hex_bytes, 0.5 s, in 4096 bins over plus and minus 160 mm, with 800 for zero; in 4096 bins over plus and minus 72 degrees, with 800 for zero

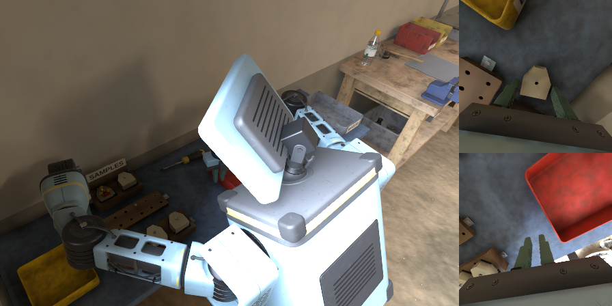R 24 875 805, 0 100 -1, 92 0 40, 15. L -444 948 672, 1 100 0, -89 1 45, 64. Base. Camera 973, 5 68 73, 100 -7 0

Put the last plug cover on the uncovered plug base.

800800800800800800DC57FD804860800800800C77800800800
